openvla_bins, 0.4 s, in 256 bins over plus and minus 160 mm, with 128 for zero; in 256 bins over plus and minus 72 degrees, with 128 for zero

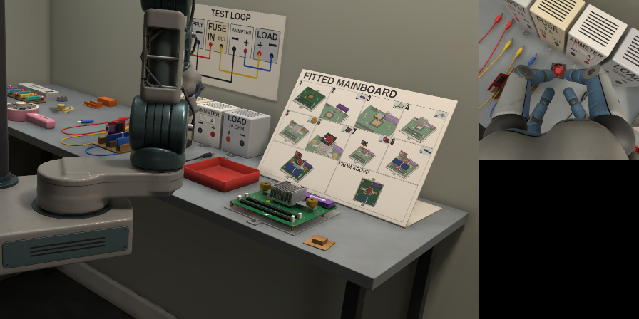R -158 -146 1595, -3 58 81, 59 66 -45, 33, tips 0 -26 158, 27 0 158, 0 26 158, -26 0 158. Base. Camera 469, 9 -95 -29

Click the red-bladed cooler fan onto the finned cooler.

125 144 135 128 127 127 52 128 128 128 128 128 128 128 128 128 128 128 128 128 128 128
